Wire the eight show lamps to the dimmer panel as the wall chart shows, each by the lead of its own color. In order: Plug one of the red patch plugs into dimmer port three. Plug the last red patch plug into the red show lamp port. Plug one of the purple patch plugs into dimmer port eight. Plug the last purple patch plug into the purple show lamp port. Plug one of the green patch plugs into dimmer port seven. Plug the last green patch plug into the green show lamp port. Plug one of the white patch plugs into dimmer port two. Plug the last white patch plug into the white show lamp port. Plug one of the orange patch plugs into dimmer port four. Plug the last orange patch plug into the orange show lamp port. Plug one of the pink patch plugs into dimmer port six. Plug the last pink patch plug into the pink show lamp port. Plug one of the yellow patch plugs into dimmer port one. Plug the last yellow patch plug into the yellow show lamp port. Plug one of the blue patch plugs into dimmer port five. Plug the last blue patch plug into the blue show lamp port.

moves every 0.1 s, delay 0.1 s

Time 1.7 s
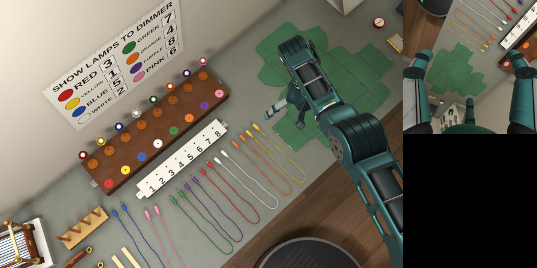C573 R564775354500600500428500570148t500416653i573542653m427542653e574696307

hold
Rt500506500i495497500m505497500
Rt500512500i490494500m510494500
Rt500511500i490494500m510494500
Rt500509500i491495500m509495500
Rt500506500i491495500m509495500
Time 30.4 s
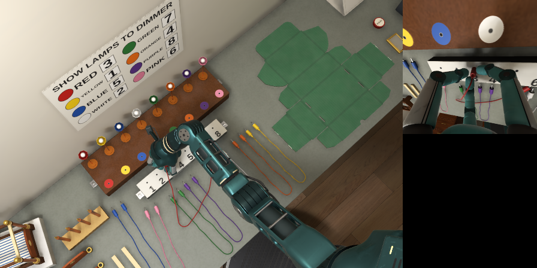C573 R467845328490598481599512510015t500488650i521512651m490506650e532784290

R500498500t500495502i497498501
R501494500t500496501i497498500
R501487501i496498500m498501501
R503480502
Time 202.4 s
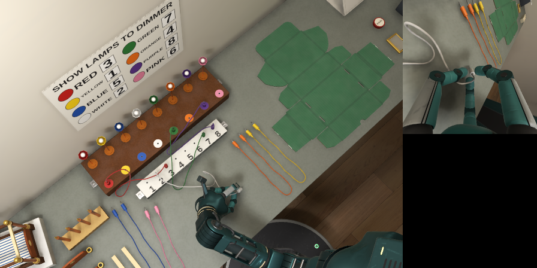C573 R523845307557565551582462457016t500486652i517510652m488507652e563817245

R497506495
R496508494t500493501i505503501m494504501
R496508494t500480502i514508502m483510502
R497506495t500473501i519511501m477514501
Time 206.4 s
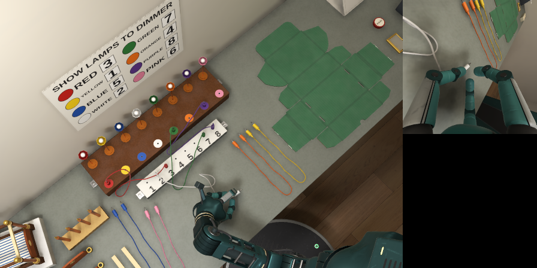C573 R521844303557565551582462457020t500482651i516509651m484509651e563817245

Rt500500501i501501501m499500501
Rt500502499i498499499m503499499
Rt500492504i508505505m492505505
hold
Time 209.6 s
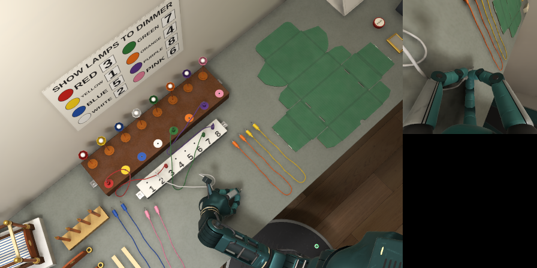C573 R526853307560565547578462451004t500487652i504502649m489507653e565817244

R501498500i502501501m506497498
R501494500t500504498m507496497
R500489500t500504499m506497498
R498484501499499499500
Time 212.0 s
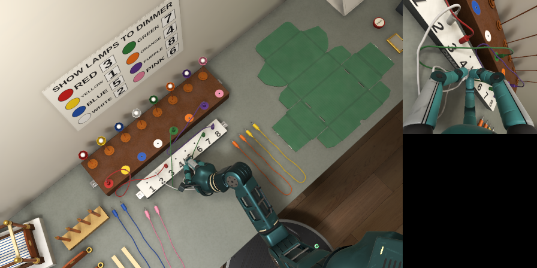C573 R487845330449564558545462581006t500487652i506504650m489507653e560816258

R501506500
R500506500
Rt500504499i499500500m506496497
Rt500505499i498499499m507496497
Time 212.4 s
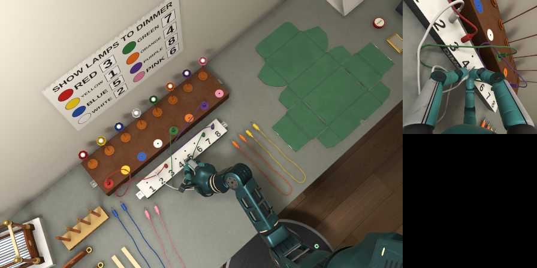C573 R487846330449563558545462581006t500487652i507504651m489507653e561816257

Rt500505498i497498498m508495496
Rt500506497m509495495
Rt500506497i496498498
R501505500t500503498i499499499m507496496
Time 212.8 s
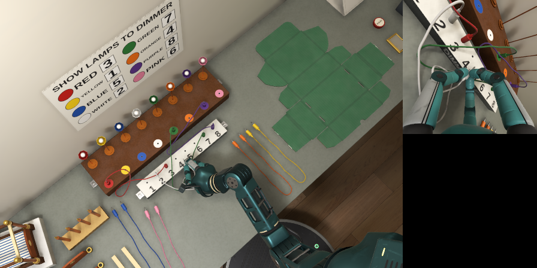C573 R487846330449563558545462581005t500488652i506504650m489507653e561816257

R501506499t500499500i505503501m501500499
R502508498t500496500i508505502m497502499
R502509497t500495501i509505503m496502500
R502509498i507504503
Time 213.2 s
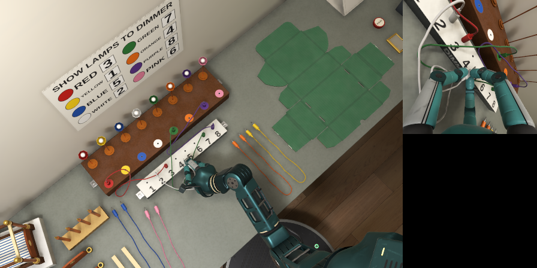C573 R488847330449563558545462581010t500486652i510506650m487507652e561816257

R501506499i504502501
R501505499
hold
Ri498499500
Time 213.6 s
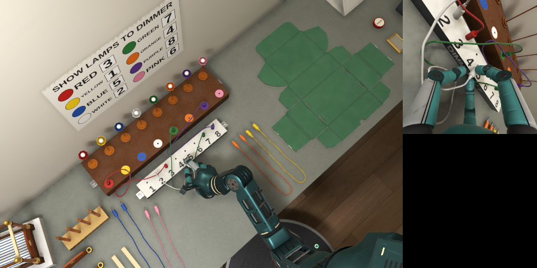C573 R488849329449564558545462581021t500482653i518511653m485509652e562816256

Rt500503500i499499500m502499500
R500503500t500506500i499499499m504498500
hold
Rt500506500m504497500
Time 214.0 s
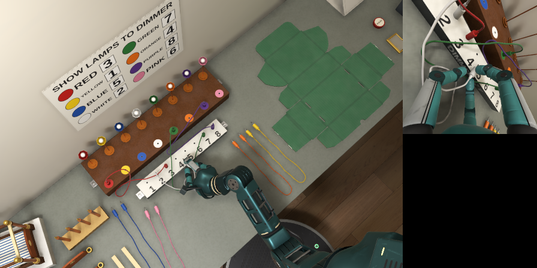C573 R488849329449563558545462581019t500485653i519511653m486508653e562816256

Rt500506500i499500500m504497500
Rt500506500m504497500
Rt500506500m505497500
Rt500500499m505497499
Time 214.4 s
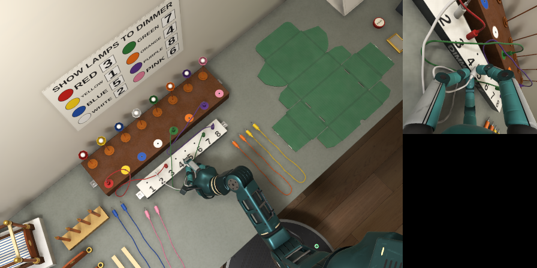C573 R488850329449564558545462581012t500492653i520512653m491505653e562816255

Rt500501499m502499499
Rt500507497i492496497m506496496
Rt500509496i490494496m508495495
Rt500509496
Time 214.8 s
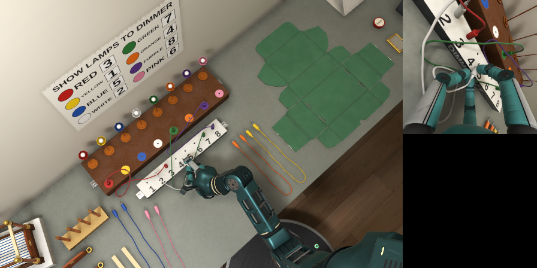C573 R489850329449564558545462581010t500493653i521512653m493504653e562816255

Ri489493495m509495494
Rt500509496i488493495m511494494
Rt500510495i487492494m512493493
Rt500511494i486492493m513493492
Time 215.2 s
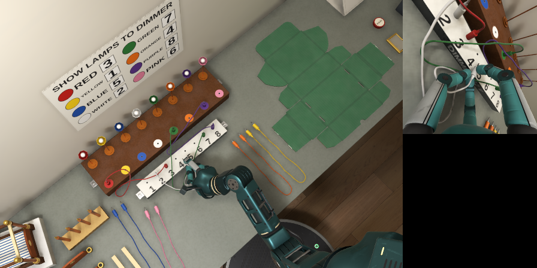C573 R488850329449564558545462581008t500494653i520512653m493504653e562816256

Ri485491493
R500501500t500513493i484491492m515492490
R500498500i483490492m516491490
R500493500t500514492i482490491m517490489
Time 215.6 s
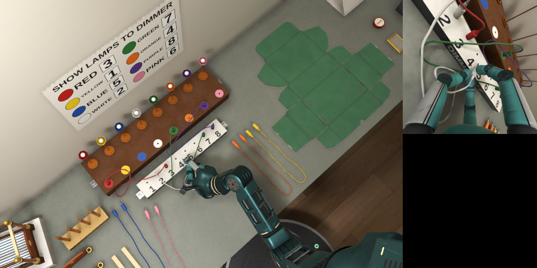C573 R488849329449564558545462581007t500495653i519511653m493504652e562816256

R500490500t500515491i482489490m518490488
R500488500i482490490m519489487
R500484500t500516490i481489489m520489486
R499480500499501500500t500517490m520488485
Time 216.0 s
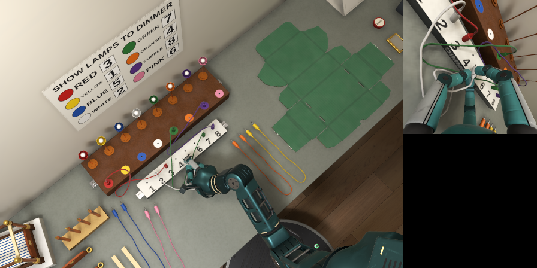C573 R488845329449564558545462581005t500495652i517510652m493504652e561816256

R495471503496506500500t500518489i480488488m521488484
R490465506492512499500i479488488m522487484
R486469509487519499500t500519488i478487486m523487482
R485478509484524500500t500520488i477487486m524486482
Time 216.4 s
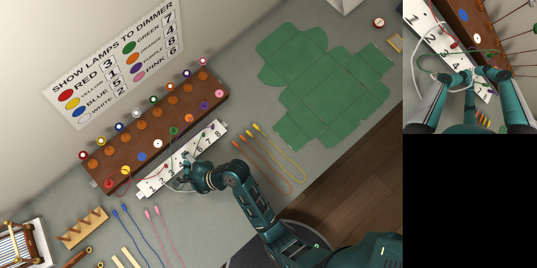C573 R486833331457569558554468578005t500495652i517510652m493504652e557815261

R484485510481526501500t500521487i476486485m525486481
R484489510480528502500t500521486i475486484m526485480
R484491510480528502500t500522486i474485483m527485479
R485492510480528502500t500523485i474485482m527484478
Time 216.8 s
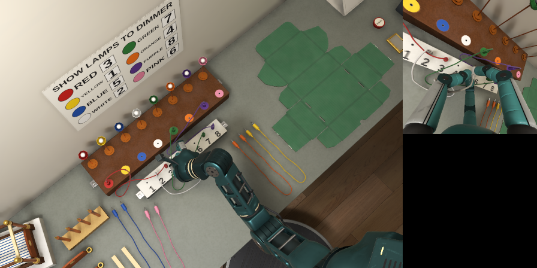C573 R480828335477583550580488558004t500495652i516509652m493504652e547809271

R485494511480528503500t500523484i473484481m528484476
R485496511479529504500t500524483i472484480m529483475
R485497511479529505500t500525483i471483480
R485498512480528505500i470483479m530482474
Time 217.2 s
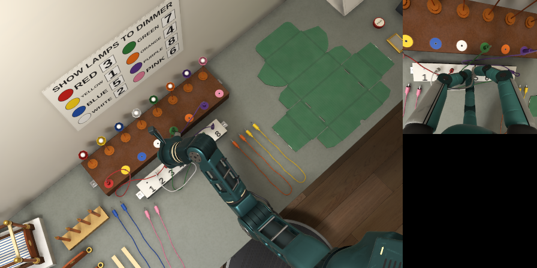C573 R474826338490595530597504522004t500496652i516509652m493504652e538802280

R485500513480527506500t500526482i470483478m531482473
R485502513480528507500t500527481i469482476m532482471
R484505513479528507500t500527480m533481470
R483508513480526507500t500528480i468481475m533481469
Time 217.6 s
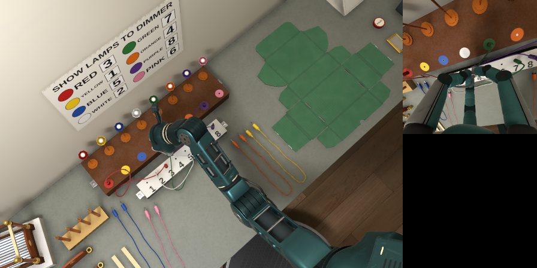C573 R468826343489599505597512480004t500496652i516509651m493504652e532793288

R485511513484521507500t500529479i467481474m534480468
R488514512489516506500t500529478i466480473m535480467
R492513508494509503500t500530478i465480472m535480466
R495509504t500530477i465480471m536479465
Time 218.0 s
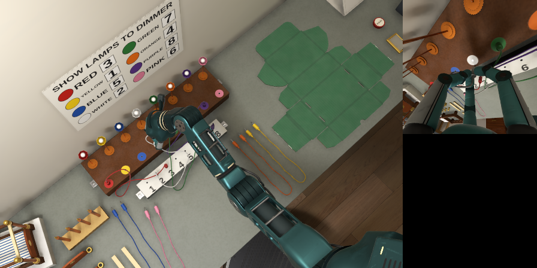C573 R461831348480597488587512452003t500496652i516509651m494504652e529786294

R498505501t500529478i467481473m534480467
R499502500t500524484i473484481m529483476
Rt500523485m528484477
hold
Rt500523484
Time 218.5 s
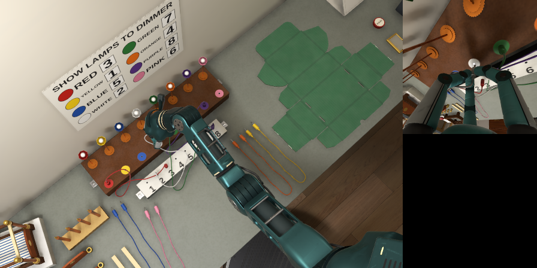C573 R461833348479597487586512451004t500496652i516509652m493504652e529784295

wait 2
R498501501497503498500
R497503502494507496500
R496503503493509495500
R496504503494508496500
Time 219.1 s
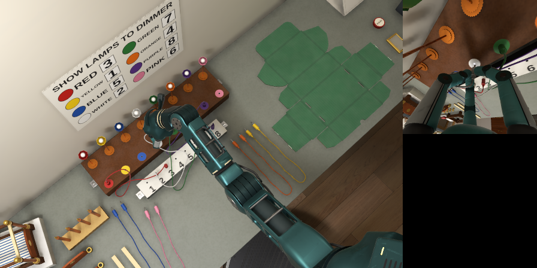C573 R460834349481597484584508447004t500496652i516509652m493504652e527782297

R497503501496505497500
R499503499
R500503498
R500503498
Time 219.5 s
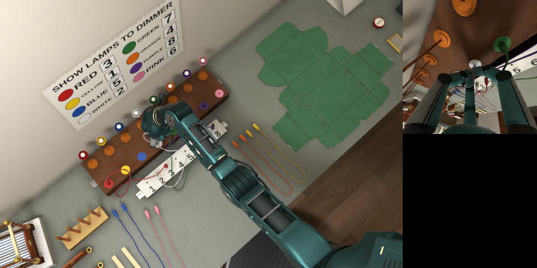C573 R459835349484597479580500440004t500496652i516509652m493504652e524776299

R500503498
R500503499
R500503500
R500503500
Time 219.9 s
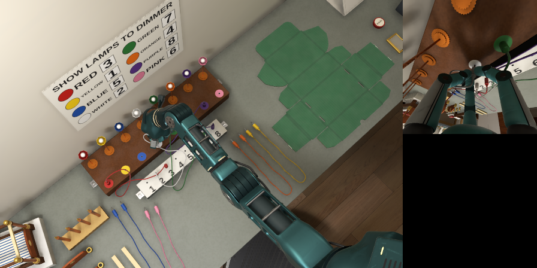C573 R459836348484597480580501440004t500496652i516509651m493504652e524777298

R500503500
R500504500t500526481i470483477m531482472
Rt500529479i467481474m534480468
Rt500531476i464479469m537479463
